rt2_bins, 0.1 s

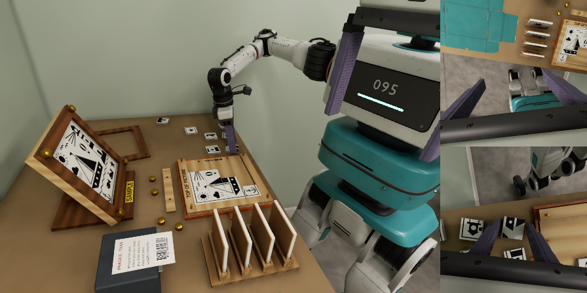R 220 -408 883, -21 13 -97, 55 83 0, 59. L 358 105 1237, 0 0 -100, 0 -100 0, 128. Base. Camera 708 259 1391, -46 -71 -53, -85 52 5

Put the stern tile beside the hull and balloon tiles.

0 128 129 127 128 128 128 137 128 128 128 128 128 128 0 128 128 128
